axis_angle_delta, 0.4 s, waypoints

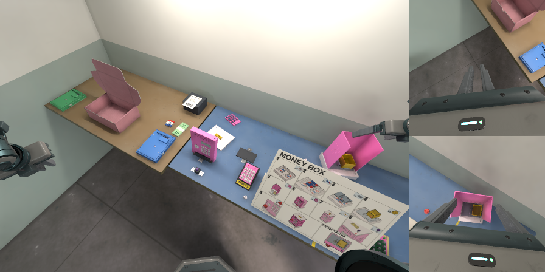R 552 -760 249, 48 -10 -87, -21 -98 0, 119. L 515 503 291, 43 26 -87, 51 -86 0, 20. Base. Camera 130 -9 856, 63 -6 -77, -10 -99 0

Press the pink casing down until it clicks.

right position: 0.1 1.5 -1.7; rotation: 0.29 0.93 0.23 1.6
left position: 0.0 0.0 0.0; rotation: -0.86 -0.51 -0.10 0.1
base: 0.0 0.0 0.0
